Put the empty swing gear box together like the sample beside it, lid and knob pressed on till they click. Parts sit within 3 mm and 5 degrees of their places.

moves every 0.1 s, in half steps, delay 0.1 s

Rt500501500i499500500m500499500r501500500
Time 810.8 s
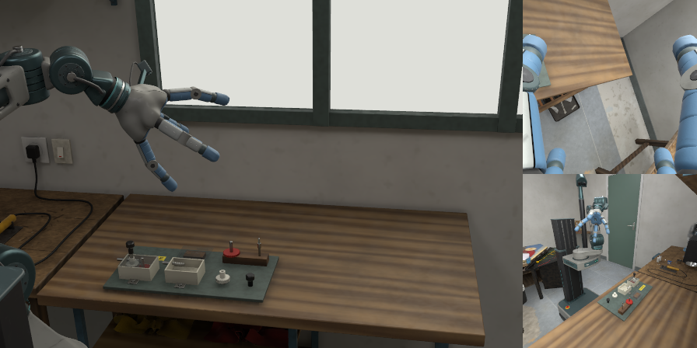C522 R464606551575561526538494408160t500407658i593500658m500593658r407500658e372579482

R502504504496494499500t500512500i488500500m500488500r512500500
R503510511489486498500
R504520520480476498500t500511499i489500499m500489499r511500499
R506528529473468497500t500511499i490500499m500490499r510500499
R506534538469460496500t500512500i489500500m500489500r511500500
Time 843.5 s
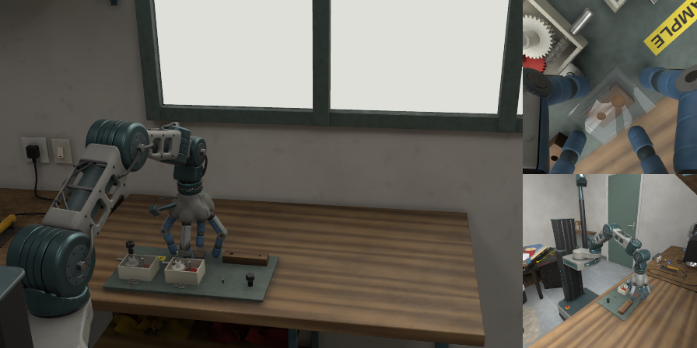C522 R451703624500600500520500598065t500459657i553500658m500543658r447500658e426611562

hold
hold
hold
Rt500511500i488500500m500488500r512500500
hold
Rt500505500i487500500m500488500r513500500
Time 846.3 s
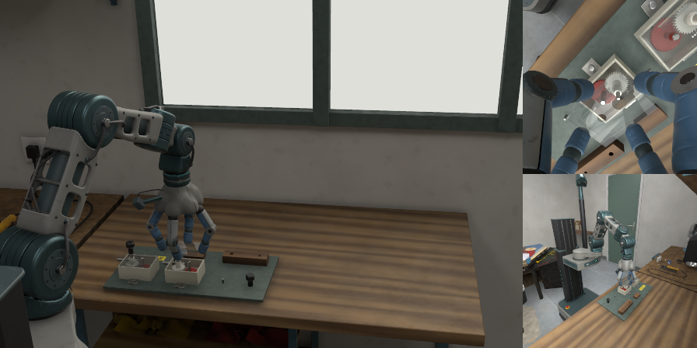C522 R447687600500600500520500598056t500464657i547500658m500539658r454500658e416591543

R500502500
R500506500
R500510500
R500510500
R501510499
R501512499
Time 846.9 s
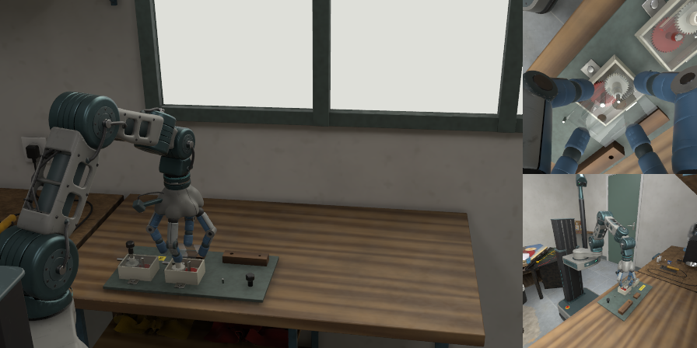C522 R447689600500600500520500598056t500464657i547500658m500539658r454500658e416592543

R500512500
R500512500
R500510500501500499500
R500510500
R500510500
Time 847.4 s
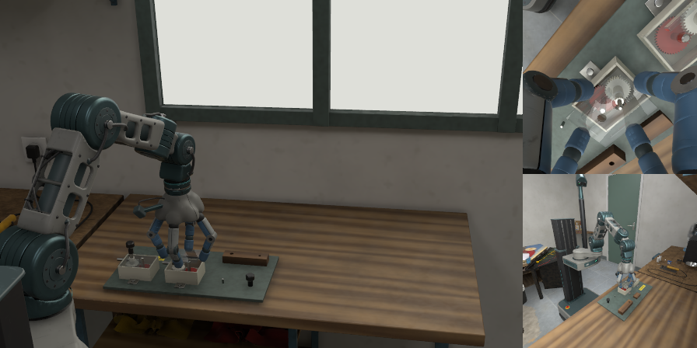C522 R447692600500600500520500598056t500464657i547500658m500539658r454500658e417592544

R500512500
R500512500
R500512500
R501512499
R501510499
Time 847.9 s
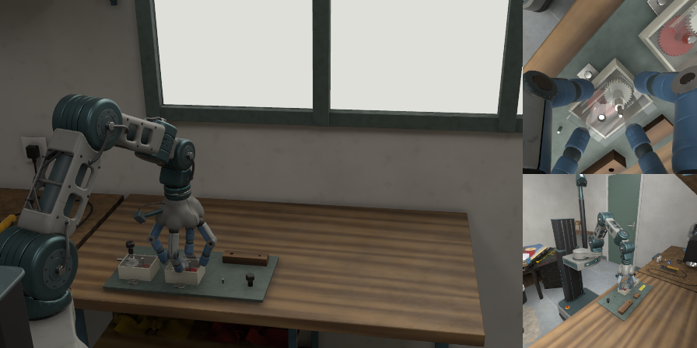C522 R447695600500600501520499598056t500464657i547500658m500539658r454500658e417593545

R500510500
R500510500
R500510500
R500506500
R500500500
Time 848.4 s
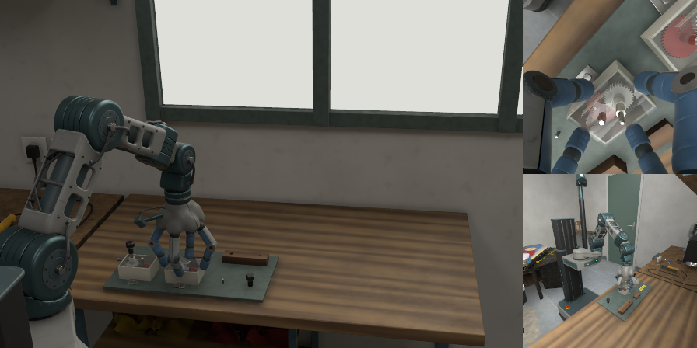C522 R447698600500600501520499598055t500465657i546500658m500539658r454500658e418594546

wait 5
Rt500507498i490500498m500488496r510500498
Rt500502499i497500499m500496499r503500499
Rt500499500i501500500m500501500r499500500
Rt500497500i503500500m500503500r497500500
Rt500494500i505500500m500506500r495500500
Rt500487500i508500500m500510500r492500500
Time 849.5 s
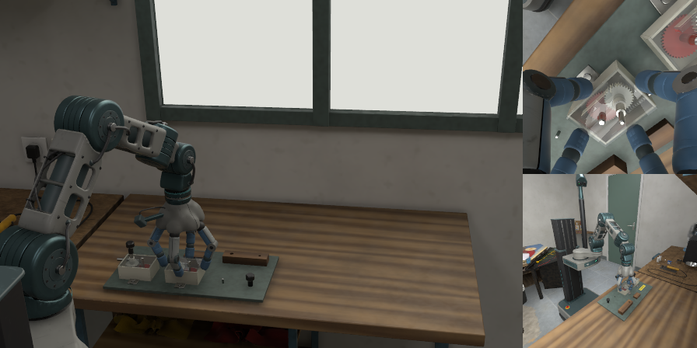C522 R447698600500600501520499598061t500462657i549500658m500542658r451500658e418594546

Rt500490500i505500500m500507500r495500500
Rt500495500i499500500r501500500
R501496501i495500500m500500499r505500500
R500482503
R500472503
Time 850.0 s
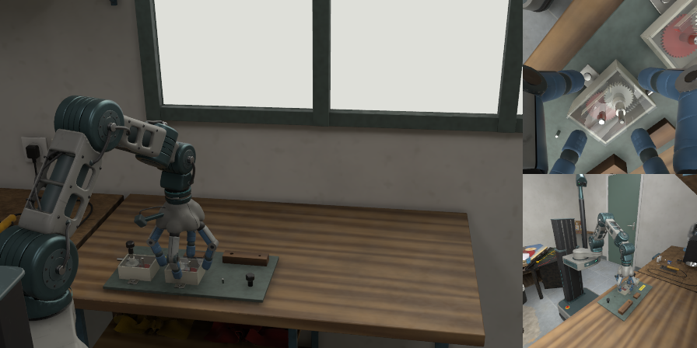C522 R447697600500600500520500598078t500452657i551500658m500549658r449500658e418594546

R500478500i498500500r502500500
hold
hold
Rt500501500i499500500r502500500
Rt500512500i488500500m500489500r512500500
Rr512500500
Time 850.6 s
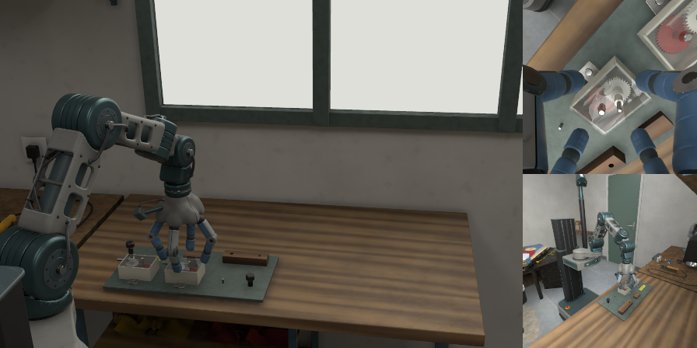C522 R447693600500600501520499598077t500452657i549500658m500548657r452500658e417593545

Rt500511500i488500500m500489501r511500500
Ri494500500m500496501
Rt500501500i498500500m500499500r502500500
Rt500504499i494500498m500494498r507500498
R500510500t500501500i499500500m500498500r501500500
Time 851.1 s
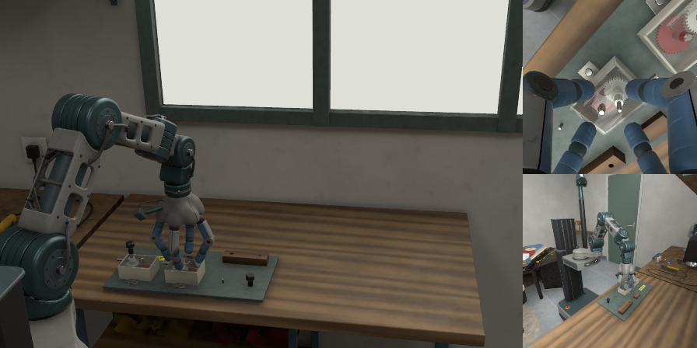C522 R447693600500600501520499598053t500465658i535500658m500537658r464500658e417593545

R500522500
R500528500
R500532500t500499500
R501536501i502500501r497500501
hold
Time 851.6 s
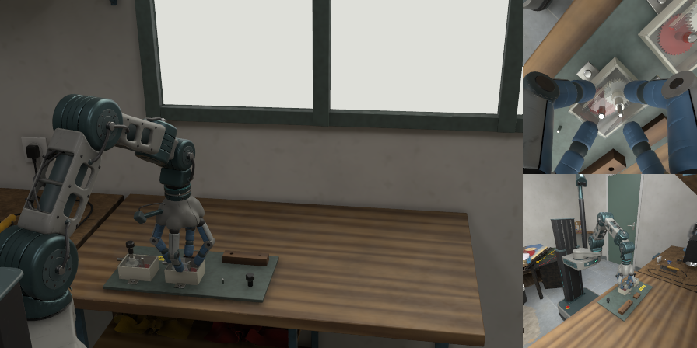C522 R447695600500600501520499598050t500466657i533500656m500535658r467500656e418594546

R499520501i502500502
R499496501i502500503r496500503
R499488501
R500488500
Ri499500500r501500500
